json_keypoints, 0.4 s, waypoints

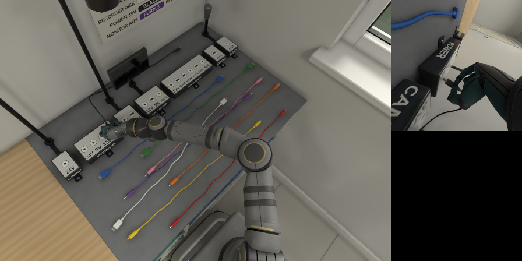R 688 23 866, 90 0 -43, 6 99 12, 1, tips 15 29 90, 17 47 92, 6 38 52. Base. Camera 205 105 1655, 29 -34 -90, -70 -72 5
{"arm": {"points": [580.0, 23.0, 918.3, 687.5, 12.8, 864.9, 688.7, 33.8, 867.5], "thumb": [15.1, 28.7, 90.3], "index": [16.6, 47.4, 92.3], "middle": [5.6, 37.7, 52.0]}, "base": [0.0, 0.0, 0.000]}

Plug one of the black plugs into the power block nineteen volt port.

{"arm": {"points": [580.9, 23.3, 914.1, 688.3, 13.8, 860.5, 689.4, 33.7, 863.0], "thumb": [18.7, 50.9, 76.3], "index": [20.4, 26.7, 76.2], "middle": [5.6, 37.7, 53.0]}, "base": [-0.1, 0.0, 0.000]}
